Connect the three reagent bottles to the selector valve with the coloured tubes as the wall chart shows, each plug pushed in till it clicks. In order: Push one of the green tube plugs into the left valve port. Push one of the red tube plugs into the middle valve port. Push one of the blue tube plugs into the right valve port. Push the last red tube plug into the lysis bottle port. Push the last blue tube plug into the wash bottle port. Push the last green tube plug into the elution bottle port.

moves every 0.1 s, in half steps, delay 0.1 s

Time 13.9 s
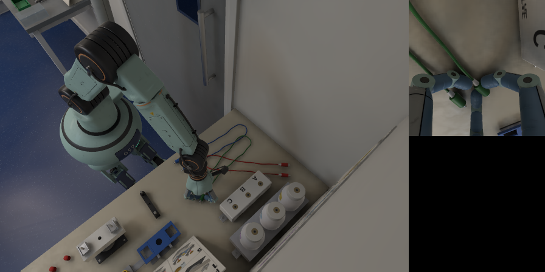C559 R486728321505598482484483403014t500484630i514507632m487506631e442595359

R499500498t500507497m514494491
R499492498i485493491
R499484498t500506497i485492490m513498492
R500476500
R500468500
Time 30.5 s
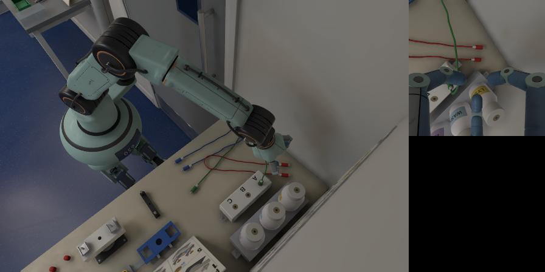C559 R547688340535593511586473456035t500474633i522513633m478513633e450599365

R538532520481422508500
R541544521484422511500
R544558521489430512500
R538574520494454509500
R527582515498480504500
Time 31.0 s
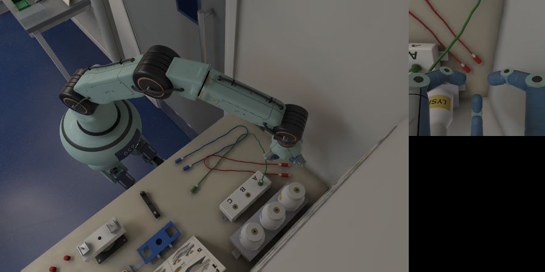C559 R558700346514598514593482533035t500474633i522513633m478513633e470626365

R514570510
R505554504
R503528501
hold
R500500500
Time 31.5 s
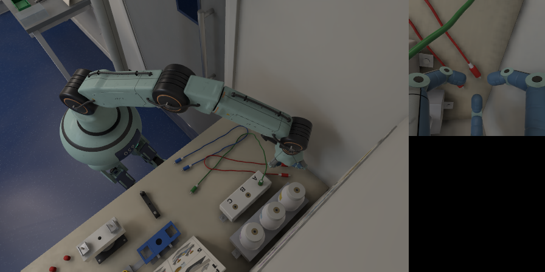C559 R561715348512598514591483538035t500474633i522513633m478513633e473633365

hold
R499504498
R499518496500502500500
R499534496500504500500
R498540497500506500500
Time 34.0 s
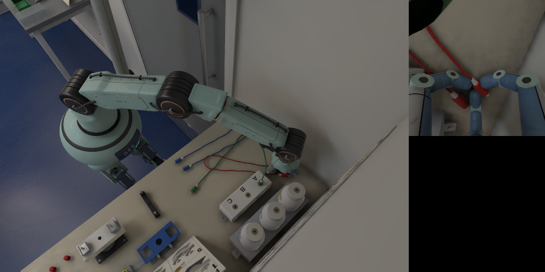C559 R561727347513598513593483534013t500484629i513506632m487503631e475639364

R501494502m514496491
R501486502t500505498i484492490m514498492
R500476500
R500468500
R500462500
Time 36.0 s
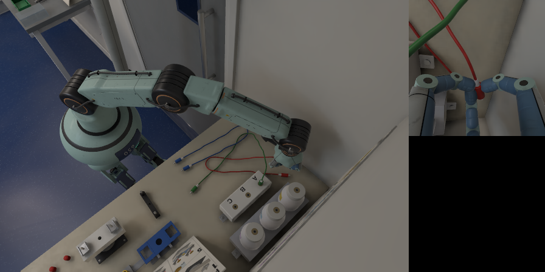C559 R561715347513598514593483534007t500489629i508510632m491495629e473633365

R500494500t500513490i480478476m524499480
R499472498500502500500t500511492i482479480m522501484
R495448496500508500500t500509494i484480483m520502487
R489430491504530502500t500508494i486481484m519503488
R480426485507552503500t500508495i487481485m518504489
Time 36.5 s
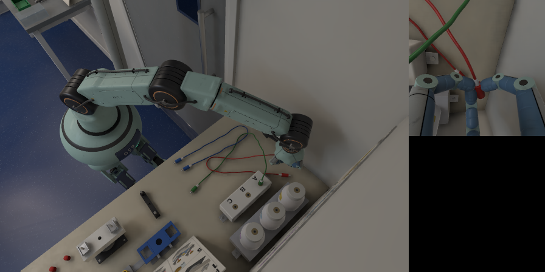C559 R560705346514598513596483524007t500488629i509509633m491495630e470627365

R475436481510568500500t500507495m517505490
R475450481509576496500i487482486
R474462479512578492500t500507496i487482486m516506491
R474468479515576490500t500506496
R471472479518574488500i487483486m516507491
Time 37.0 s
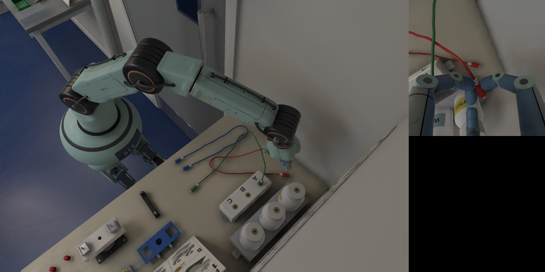C559 R554693341526596510590479462008t500488630i511508633m491496630e461611365

R469476475520574486500i487483486m516507492
R467480474523574487500
R467484474524572486500t500506497i487483486m515508492
R467490474528570484500
R467492474530568484500
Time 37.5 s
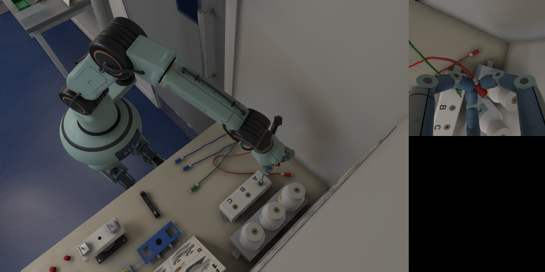C559 R545687334547588505534487407008t500488630i512507633m491496630e445595365

R467496474533566485500
R467500474536566482500
R470504474536562482500
R474508477536556482500
R478510479535550483500
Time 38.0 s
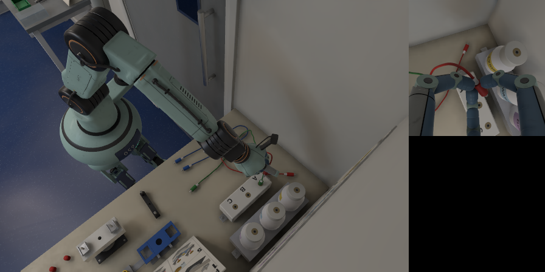C559 R538687328561579501481516403008t500488630i513507633m491497631e438590364

R480510482533546485500
R481512484536542485500m515508492
R483516482538542484500
R483524478540544484500
R480536475542544483500
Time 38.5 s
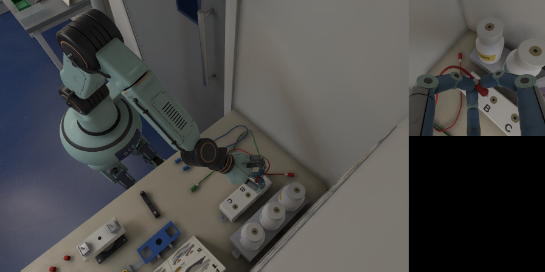C559 R532691322573568498447555435008t500488630i513507633m491497631e436590361

R485554474531532488500i482490487m513501491
R494564477517516496500
R501558484
R505544494
R504524499
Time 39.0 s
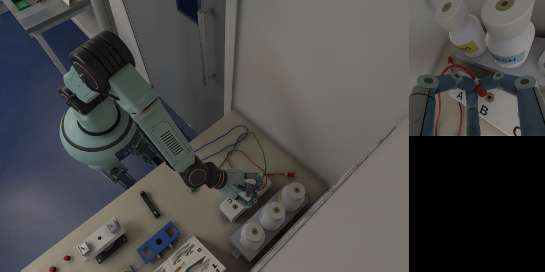C559 R531706317576565497442566453008t500488630i511509633m491497630e441598353

hold
Ri485487487
hold
R500500500
R498506501
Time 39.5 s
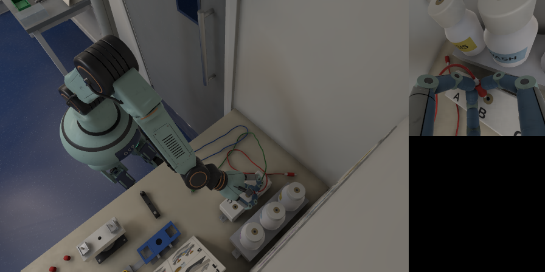C559 R531706317576564496442566453008t500488630i511509633m491497630e442598353

R496510501
R496512501i485486487m514502491
R497512502
R498512501502502499500
R498512501
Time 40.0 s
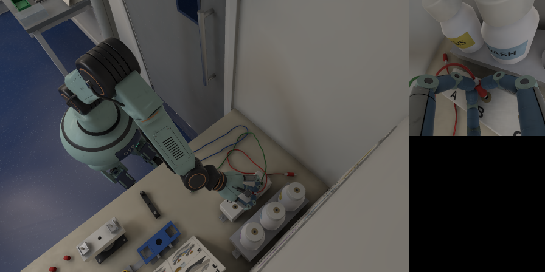C559 R530709317577564496442567453008t500488630i511509633m491497630e443600352

R500510500500500500500
R498510501
R496510501t500505496i486486487m514503491
R494510502
R491508501m513502491
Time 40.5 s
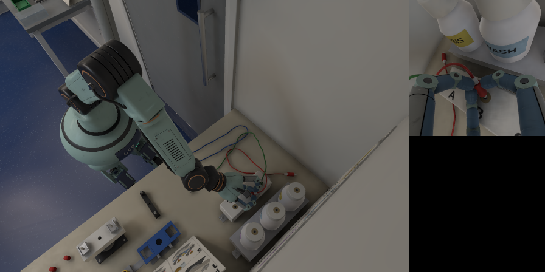C559 R530711317577564496442567453008t500487630i512507633m491496630e444601351

R487506502i485488488
R482506502
R481506504
R480506502i484491488
R481508501t500510495i480493487m514502491
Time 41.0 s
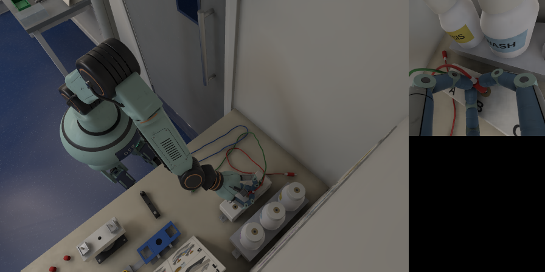C559 R528710318577564496442567453011t500485631i514504633m491495630e443600352

hold
hold
hold
R490510500504500502500
R489510498507500503500
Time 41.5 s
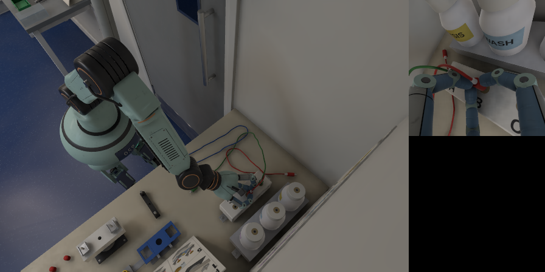C559 R527710318577563496443567453011t500485631i514504634m491495630e442599352

R489510498507500503500
R490510500507500503500
hold
hold
Ri481490485
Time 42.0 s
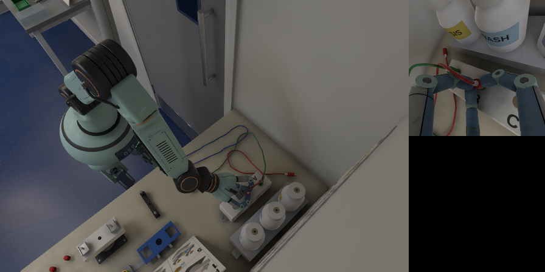C559 R525710318577564499442569456010t500486631i513506634m491495630e441599351

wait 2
R499510503t500510494i478488482m516501489
R501514502498502501500t500513491i474486477m520499484
R502520503t500514491i474485476m521499484
R501522504
R502522503t500514491i474486477m520499484
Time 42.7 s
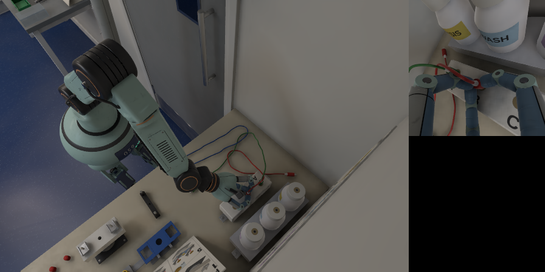C559 R525711317577564498442568456009t500486631i513506634m491495630e442599351

R499520503t500514490
hold
hold
R499510503t500508495i485492490m510498492
R500502500t500501500i499500500m501500500
R500500500t500498500i501501500m498501500
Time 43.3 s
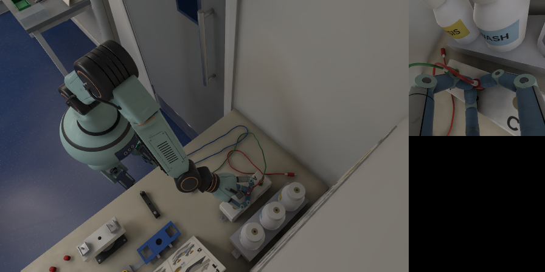C559 R525712317577564498442568456010t500486631i513506634m491494630e442600351

Rt500496500i504502500m496502500
R496500501t500494500i505503499m491508500
R488498501t500498501i501501499m494506502
R477494501499500506500t500494501i505504499m488513503
R465490502501498512500t500496501m489514504
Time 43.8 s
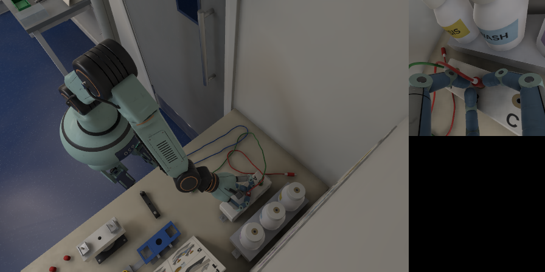C559 R524711318576564498442568456019t500480631i517508633m487497629e441599351

R451476500500498517500t500494501i505504500m489517503
R440466500500500522500i503503500m497508501
R437456504500500522500m500503500
R443456502501500519500m502499500
R466472499501500512500
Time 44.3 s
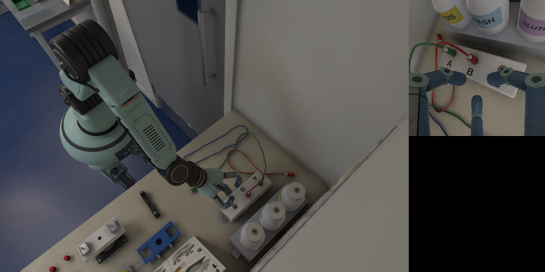C559 R509703318564576499431557456036t500474633i522513633m476514633e429587359

hold
hold
hold
hold
hold
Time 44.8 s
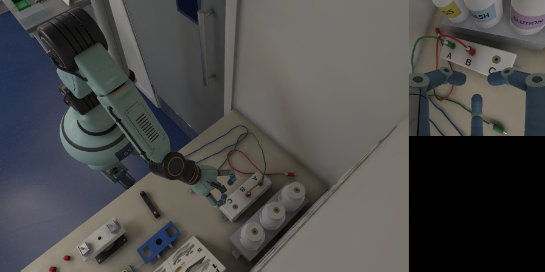C559 R506701318562579499429555456036t500474633i522513633m478513633e428586360

R484490516486482500500
R468482532471462500500
R458484541461448503500
R453492542456442506500
R455496541459444514500
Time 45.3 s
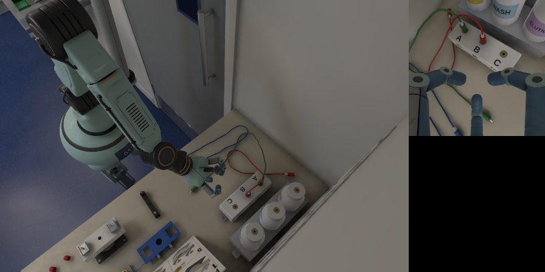C559 R497698326560580498450536421036t500474633i522513633m478513633e421581366

R459498540464448522500
R464500537474456525500
R468502532478462525500
R469504529480466524500
R469504529483466524500
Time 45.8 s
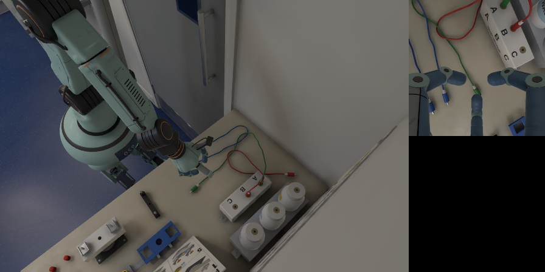C559 R487698336543590497483505402036t500474633i522513633m478513633e416577374

R470506530484462526500
R468508532484458526500
R462510536484452530500
R458514541485446535500
R458518541487442538500
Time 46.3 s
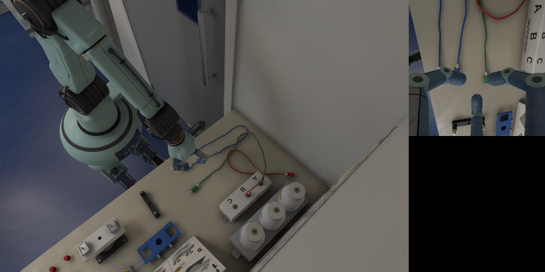C559 R477701346519598495527490404036t500474633i522513633m478513633e415576378

R459524540491442540500
R458536538496452537500
R460544537497466531500
R470548528499482520500
R484542516
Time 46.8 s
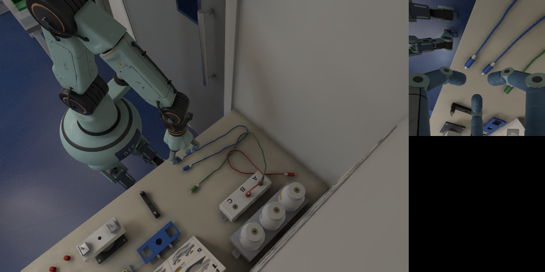C559 R466711356491599493562499422036t500474633i522513633m478513633e423579377

R495526506
hold
hold
R500500500
R499504498
R499518496500502500500
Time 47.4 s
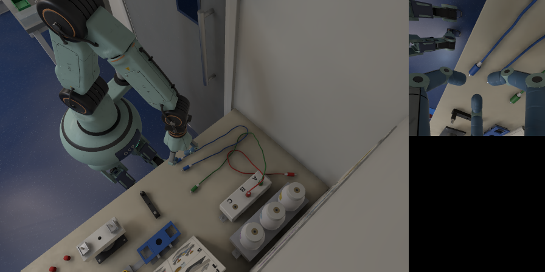C559 R465714357491599493562500422036t500474633i522513633m478513633e426580376

R501534494
R502542496500502500500
R501540497
R499534498499502498500
R500528500
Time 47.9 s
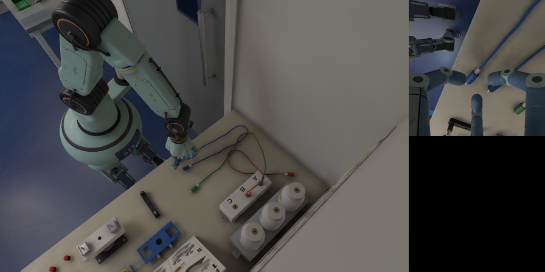C559 R465723356491599493561500421036t500474633i522513633m478513633e433584373

R500522500
R500516500
R500508500
Ri501500501
Rt500505500i497498502m505497500
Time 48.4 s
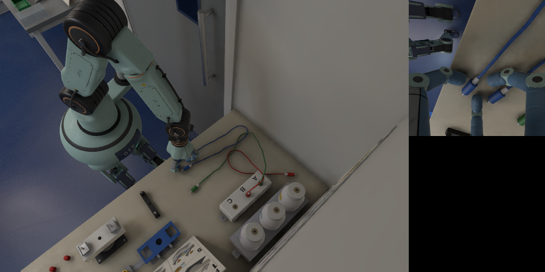C559 R465728356492599493560499420035t500474633i521513631m478513633e437587372

hold
R498504501501500502500t500505500
Rt500504500i497498501m505497500
Ri497498501m505497500
Rt500503500
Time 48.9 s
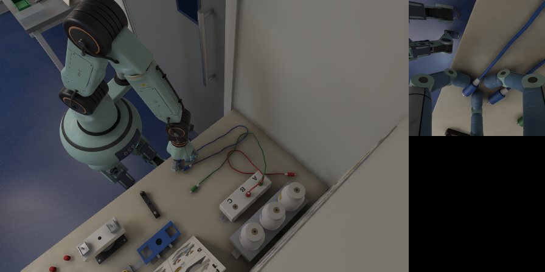C559 R465728356492599493560500420023t500480633i517510631m484510633e437587372

Rt500504500i498498502m505497500
R499502498t500501500i498498502m501500500
Rt500498500i498498501
Ri497498501
Ri497498501
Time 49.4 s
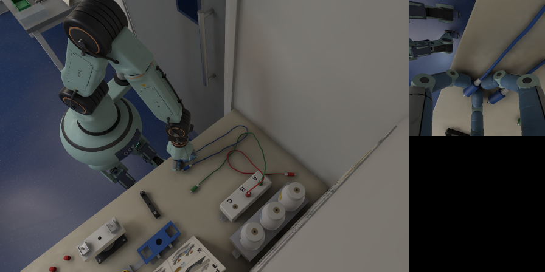C559 R465728356491599493560500420017t500481633i513507631m487509633e437587372

Ri497498501
Ri497498501
Rt500503499i499499500m503497498
Rt500507497i495497496m509494494
Rt500511494i491494492m513492490
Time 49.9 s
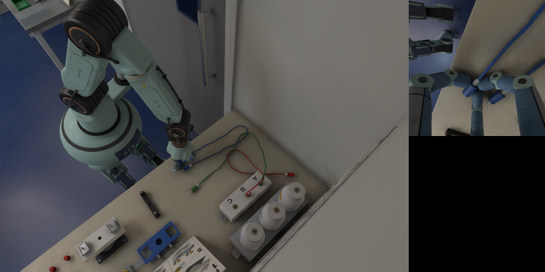C559 R465728356491599493560500420012t500482632i508505631m489507632e437587371

Rt500511494i490493491m512492491
R500496500t500509495i492494493m508493493
R500492500t500508497i494495496m506494496
R500486500
R500480500t500508496
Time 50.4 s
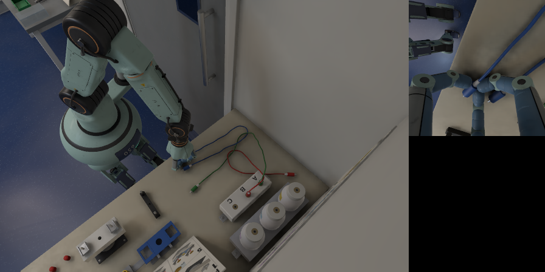C559 R465727356491599493560500420008t500483632i507505630m493507631e436586372

R500472500t500509496i493494495m507493495
R500466500
R500458500
R500454500
R500470500
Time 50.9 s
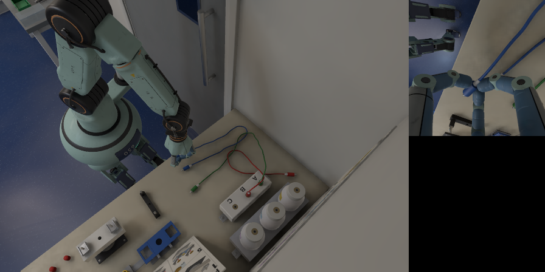C559 R465716356491599493561500420007t500483633i507505631m493507631e427581375

hold
hold
hold
R500500500
R502490499
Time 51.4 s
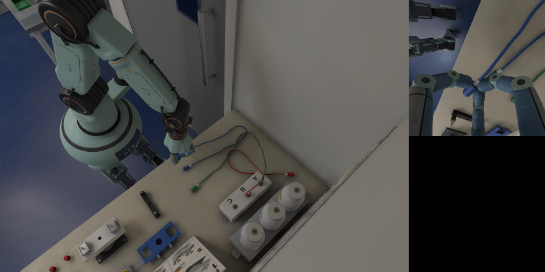C559 R465715356491599493560500420007t500483633i507505631m493507631e427581376

R505466497
R509440492501500497500
R520422479501502494500
R533418463505506487500t500510494i491493493m508492493
R547424448511508473500t500511494i490493492m509491492
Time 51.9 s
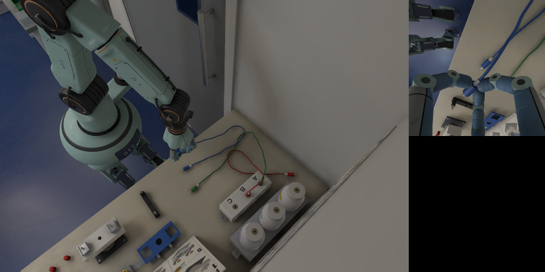C559 R468701352495600494560498420007t500483633i507505631m493507631e418577379

R554438441514508461500m509492492
R556456437514508457500t500510494i492494493m508492493
R558470436513506459500i491493493
R558480436514506461500t500511493i490492491m510491491
R561490436514506461500t500513492i489491490m511490490
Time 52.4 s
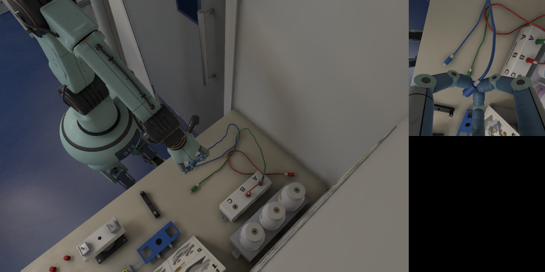C559 R486687334533594508551489415007t500484633i506506631m493507632e413576375

R560500439514506461500
R562508438516506460500
R565516439518506459500
R566528438516506460500
R572544439515506465500
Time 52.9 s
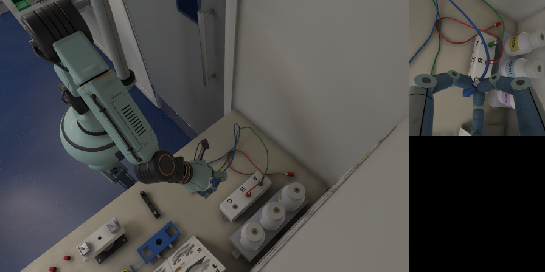C559 R504688317565574518542485410007t500484633i506506631m493507632e424585358

R570556447512506472500
R560562464
R542560481
R528552495502500499500
R516540501
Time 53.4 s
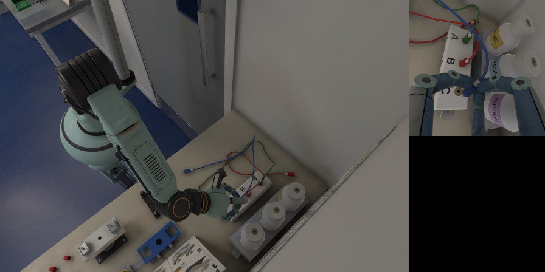C559 R518701308573565520538485409007t500484633i506506631m493507632e434599344

R507520503t500510494i491493493m508492493
Rt500509495i492493494m507492494
hold
hold
R500508500
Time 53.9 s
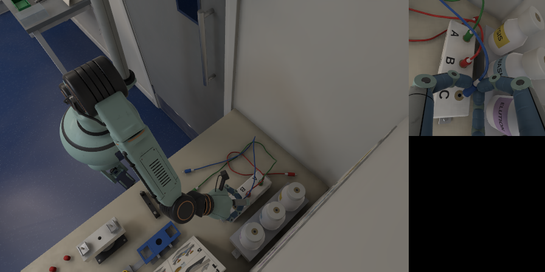C559 R519705308574565520538486409007t500484633i506506632m493507632e437602342

R500516500
R500516500
R500514500
R500514500
R500512500
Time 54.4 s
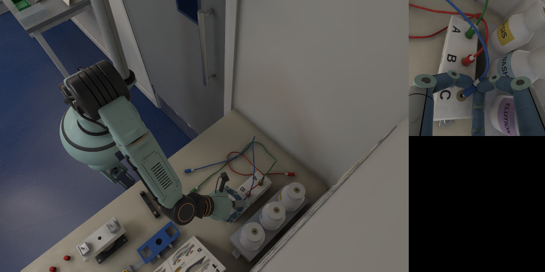C559 R519709308574565521538486409007t500484633i506506632m493507632e438604341

R500510500
R498510501t500511494i492493492m508492492
R497510499t500512493i490492491m510491491
R495510496i489491490m511490490
R492508496t500513492i488491489m511490489
